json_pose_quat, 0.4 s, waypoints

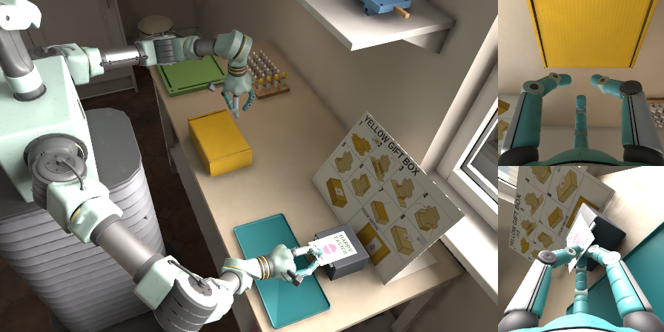R 594 -420 75, 98 -2 -21, -20 1 -98, 0, tips 0 -9 147, 6 4 147, -6 4 147. L 570 115 185, 0 0 -100, -52 85 0, 35, tips 0 26 147, 22 -13 146, -22 -13 147. Base. Camera 200 -842 1036, 27 61 -74, 92 -38 2
{"right": {"position": [0.594, -0.420, 0.075], "rotation": [0.442, -0.543, 0.555, -0.449], "gripper": 0.000, "thumb": [0.000, -0.009, 0.147], "index": [0.006, 0.004, 0.147], "middle": [-0.006, 0.004, 0.147]}, "left": {"position": [0.570, 0.115, 0.185], "rotation": [0.001, -0.272, 0.962, 0.000], "gripper": 0.035, "thumb": [0.000, 0.026, 0.147], "index": [0.022, -0.013, 0.146], "middle": [-0.022, -0.013, 0.147]}, "base": [0.000, 0.000, 0.000]}

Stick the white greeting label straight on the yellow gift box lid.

{"right": {"position": [0.594, -0.420, 0.074], "gripper": 0.023, "thumb": [0.000, 0.014, 0.133], "index": [-0.020, -0.011, 0.125], "middle": [0.019, -0.011, 0.126]}, "left": {"gripper": 0.036, "index": [0.023, -0.013, 0.146]}}
